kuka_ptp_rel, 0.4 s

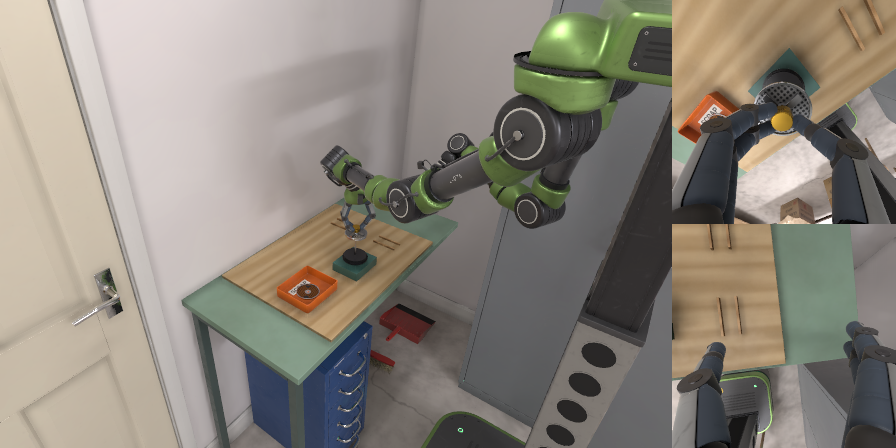R joints 26 2 103 40 -98 65, 530 -346 1024, 41 -11 -91, -3 -99 11, 126, tips 0 -75 145, 12 74 147, -12 74 146. L joints -21 41 48 36 -106 68, 607 -47 1030, 0 0 -100, -74 -67 0, 15, tips 0 17 145, 12 -16 146, -12 -16 147. Torso joints 812. Base. Camera -57 962 1795, 50 -68 -53, -80 -60 2

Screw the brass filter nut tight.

R: PTP_REL {A1 0.00, A2 -0.14, A3 0.24, A4 0.01, A5 -0.04, A6 0.03}
L: PTP_REL {A1 -0.54, A2 1.41, A3 -2.44, A4 -3.07, A5 -2.58, A6 -7.13}
L: GRIP(0.7)
L: SET_thumb({thumb_x 0.0, thumb_y 2.5, thumb_z 1.1})
L: SET_index({index_x 0.0, index_y -1.7, index_z 1.4})
L: SET_middle({middle_x 0.0, middle_y -1.3, middle_z 0.5})
